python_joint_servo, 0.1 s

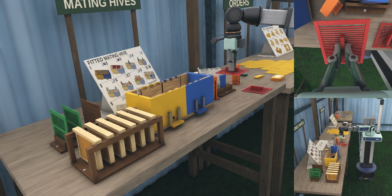R joints 53 99 79 79 0 -99 -149, 416 -489 157, 0 -1 -100, -100 -10 0, 7. Torso joints 646. Camera 1417 85 408, -61 -73 -31, -74 66 -10
arm.servo_j([0.927, 1.731, 0.079, 0.079, -0.004, -1.725, -2.595])
arm.gripper.move(0.007)
torso.move(0.646)

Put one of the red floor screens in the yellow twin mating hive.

arm.servo_j([0.871, 1.770, 0.108, 0.108, 0.002, -1.770, -2.520])
arm.gripper.move(0.000)
